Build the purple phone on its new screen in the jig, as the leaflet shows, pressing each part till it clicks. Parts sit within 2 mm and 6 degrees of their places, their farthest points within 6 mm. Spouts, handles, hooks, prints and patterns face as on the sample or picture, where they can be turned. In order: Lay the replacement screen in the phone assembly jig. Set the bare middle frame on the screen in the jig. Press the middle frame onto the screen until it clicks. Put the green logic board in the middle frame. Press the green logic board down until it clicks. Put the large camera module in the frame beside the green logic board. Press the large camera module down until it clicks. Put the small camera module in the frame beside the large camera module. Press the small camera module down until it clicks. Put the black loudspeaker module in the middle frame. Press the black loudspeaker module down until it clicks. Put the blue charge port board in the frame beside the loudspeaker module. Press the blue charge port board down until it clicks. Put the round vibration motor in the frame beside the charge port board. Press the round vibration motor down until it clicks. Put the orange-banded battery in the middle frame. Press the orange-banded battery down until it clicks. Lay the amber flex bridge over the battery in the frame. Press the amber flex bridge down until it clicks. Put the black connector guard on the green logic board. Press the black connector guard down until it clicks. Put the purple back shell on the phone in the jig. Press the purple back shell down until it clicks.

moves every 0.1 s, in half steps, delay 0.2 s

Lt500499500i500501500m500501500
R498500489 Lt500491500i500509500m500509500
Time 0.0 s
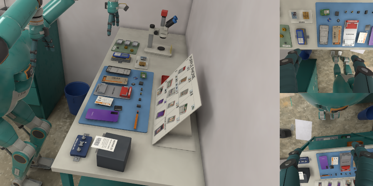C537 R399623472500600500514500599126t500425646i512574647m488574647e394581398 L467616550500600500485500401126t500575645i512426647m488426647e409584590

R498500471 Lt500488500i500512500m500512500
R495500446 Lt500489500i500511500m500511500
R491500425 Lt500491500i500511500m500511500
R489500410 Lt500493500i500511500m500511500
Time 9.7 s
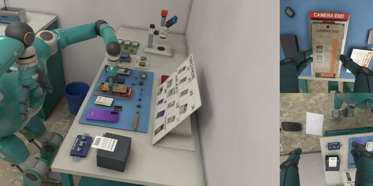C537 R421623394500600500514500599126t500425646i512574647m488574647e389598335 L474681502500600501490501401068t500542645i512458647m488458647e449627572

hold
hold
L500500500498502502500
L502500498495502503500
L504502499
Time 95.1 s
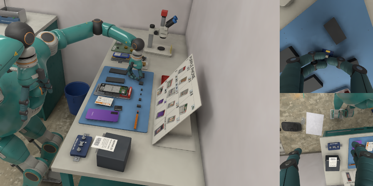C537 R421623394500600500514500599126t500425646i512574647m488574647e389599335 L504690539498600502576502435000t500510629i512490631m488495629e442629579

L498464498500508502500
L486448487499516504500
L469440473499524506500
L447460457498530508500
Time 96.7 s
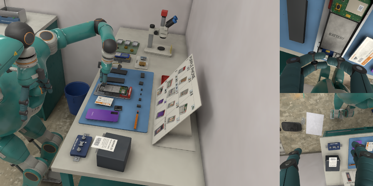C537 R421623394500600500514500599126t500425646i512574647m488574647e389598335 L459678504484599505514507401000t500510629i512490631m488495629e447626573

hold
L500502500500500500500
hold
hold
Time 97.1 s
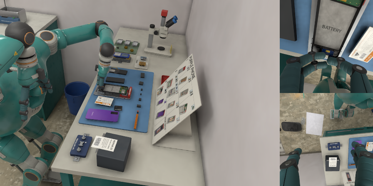C537 R421623394500600500514500599126t500425646i512574647m488574647e389598335 L456682502483598504509506401000t500510629i512490631m488495629e448628572

hold
L500502500
L500504500500498500500
L500506500
L500506500
L500506500
L500504500
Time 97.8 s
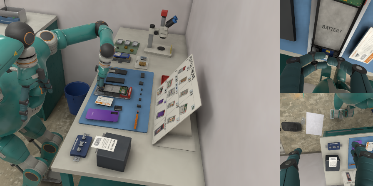C537 R421623394500600500514500599126t500425646i512574647m488574647e389598335 L456683502482598504510506401000t500510629i512490631m488495629e448628572

hold
hold
L500500500
Lt500498499i500506496
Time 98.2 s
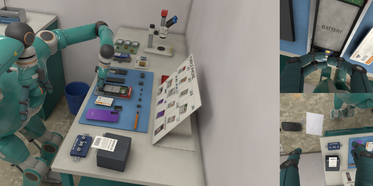C537 R421623394500600500514500599126t500425646i512574647m488574647e389598335 L456683502482598504510506401000t500510629i512490631m488495629e448629572

hold
hold
Lt500499499i500503498
Lt500500499i500500501
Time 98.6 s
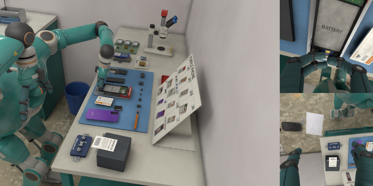C537 R421623394500600500514500599126t500425646i512574647m488574647e389598335 L456683502482598504510506401000t500510630i512490631m488495629e448629572

Lt500501500i500498501m500498500
Lt500503500i500496500m500497500
Lt500504500m500493500
Lm500494501
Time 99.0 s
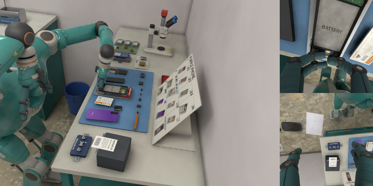C537 R421623394500600500514500599126t500425646i512574647m488574647e389598335 L456683502482598504510506401001t500510629i512490632m488495629e448629572

Lm500495501
Lm500497501
Lm500498501
hold
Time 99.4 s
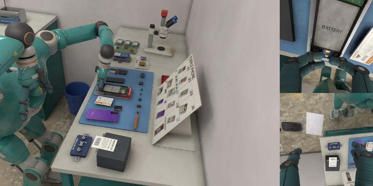C537 R421623394500600500514500599126t500425646i512574647m488574647e389598335 L456683502482598504510506401009t500514629i512487631m488489630e448629572

hold
L499492494498500502500t500508500i500492499m500491500
L499486485493500503500t500512500i500488499m500488500
L500490478491500504500i500489500m500489500
L499498475491500504500
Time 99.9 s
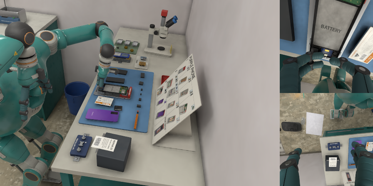C537 R421623394500600500514500599126t500425646i512574647m488574647e389598335 L456682501482598503510505401017t500518629i512484631m488484630e449629572

L498506481t500502500
L500508492
L500506498
hold
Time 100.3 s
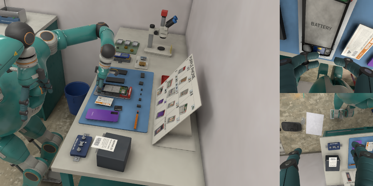C537 R421623394500600500514500599126t500425646i512574647m488574647e389598335 L456682497480598498510500401034t500526629i512475631m488476631e450630571

hold
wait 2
L500502500500498500500
L500504500
L500512500
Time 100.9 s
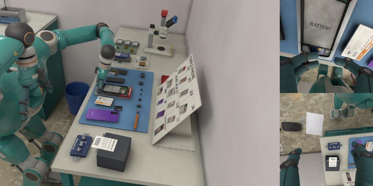C537 R421623394500600500514500599126t500425646i512574647m488574647e389598335 L456683496480598498511500401034t500526629i512475631m488475631e450630570

L500518500
L500522500
L500528500
L500532498i500499505
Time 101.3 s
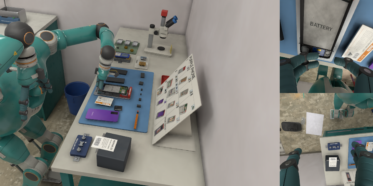C537 R421623394500600500514500599126t500425646i512574647m488574647e389598335 L456684497480598498511501401034t500526629i512476627m488475631e450631570

L500534498i500498507
L500534498i500498509
Li500497511
Li500496513
